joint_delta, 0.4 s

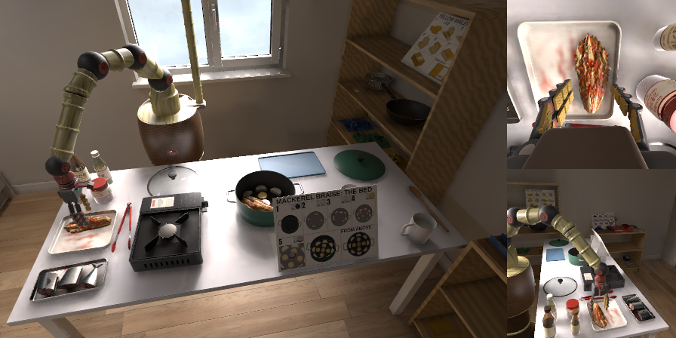R joints 32 43 28 66 0 42 57, 620 -367 70, 0 -1 -100, -100 -2 0, 80. Torso joints 241. Base. Camera 1597 212 1022, -76 14 -63, 19 98 -1

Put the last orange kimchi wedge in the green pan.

R501535506482500475500500 B500500500
